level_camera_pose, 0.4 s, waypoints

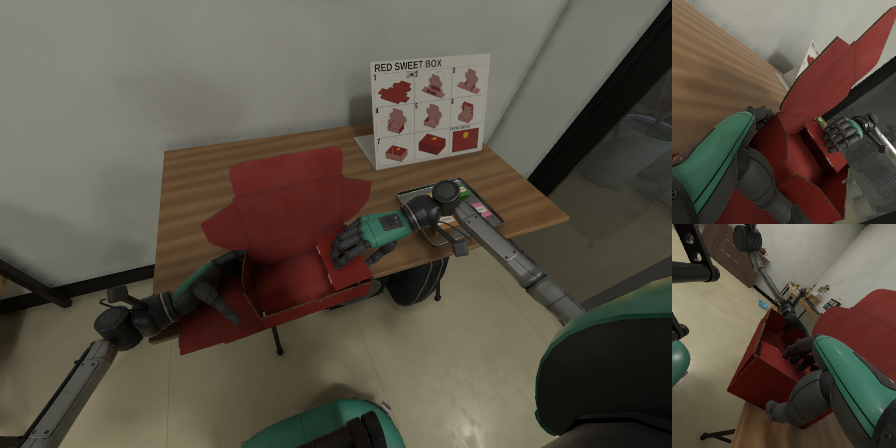R 73 492 299, -40 91 -12, -86 -42 -30, 66, tips 15 14 124, 21 95 125, 4 96 125, -13 92 121, -28 92 108. L -144 497 247, 99 10 -4, -4 -2 -100, 96, tips 15 28 114, 21 -122 114, 4 -123 115, -13 -123 111, -29 -121 88. Base. Head -20 41. Camera 1246, 4 77 63, 100 -6 0
R518623325460591488414458470066t500500500i500500500m500500500r500500500l500500500 L464624312599510496496498400096t500500500i500500500m500500500r500500500l500500500 B500500500 E500500

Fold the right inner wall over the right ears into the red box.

R517623325460591487414458470056t500505499i500493500m500495500r500498500l500498501 L465627311600505495495494400096i500501501m500501500l495499497
